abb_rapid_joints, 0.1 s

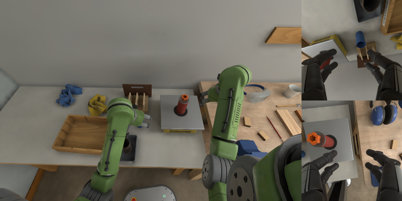R joints 23 -32 89 65 47 -131 129, 473 -366 200, 27 -13 -95, -26 -96 6, 68, tips 18 -42 146, 18 43 147, -18 42 146, -18 -42 146. L joints -28 -10 28 116 54 -140 -36, 446 5 167, 39 -21 -90, 46 89 0, 72, tips 19 44 146, 18 -44 146, -18 -44 146, -18 44 146. Torso joints 824. Base. Camera 105 -10 767, 59 -7 -80, -13 -99 0
T_ROB_R: MoveAbsJ [22.5,-31.9,88.9,64.7,46.6,-131.2,129.4], vmax, fine, tool0;
T_ROB_R: g_MoveTo 68.3;
T_ROB_R: Set_thumb [18.5,-41.7,146.4];
T_ROB_R: Set_index [18.4,42.5,146.6];
T_ROB_R: Set_middle [-18.4,42.3,146.5];
T_ROB_R: Set_ring [-18.4,-42.0,146.5];
T_ROB_L: MoveAbsJ [-27.8,-9.6,28.3,116.5,53.7,-139.8,-36.0], vmax, fine, tool0;
T_ROB_L: g_MoveTo 71.7;
T_ROB_L: Set_thumb [19.0,43.8,146.2];
T_ROB_L: Set_index [18.4,-43.9,146.0];
T_ROB_L: Set_middle [-18.4,-43.8,146.4];
T_ROB_L: Set_ring [-18.4,43.9,146.3];
Set_torso [824.1];
Set_base [0.0,0.0,0.0];

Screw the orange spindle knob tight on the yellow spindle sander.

T_ROB_R: MoveAbsJ [25.7,-34.9,87.1,70.4,45.9,-128.9,122.0], vmax, fine, tool0;
T_ROB_R: Set_thumb [18.5,-42.4,146.3];
T_ROB_R: Set_index [18.4,42.3,146.5];
T_ROB_R: Set_middle [-18.4,42.8,146.7];
T_ROB_R: Set_ring [-18.4,-42.1,146.4];
T_ROB_L: MoveAbsJ [-27.8,-9.5,28.2,116.4,53.6,-139.7,-36.1], vmax, fine, tool0;
T_ROB_L: g_MoveTo 72.1;
T_ROB_L: Set_thumb [19.0,43.9,146.2];
T_ROB_L: Set_index [18.4,-44.2,146.1];
T_ROB_L: Set_middle [-18.4,-44.1,146.4];
T_ROB_L: Set_ring [-18.4,43.8,146.3];
Set_base [0.1,0.1,0.0];
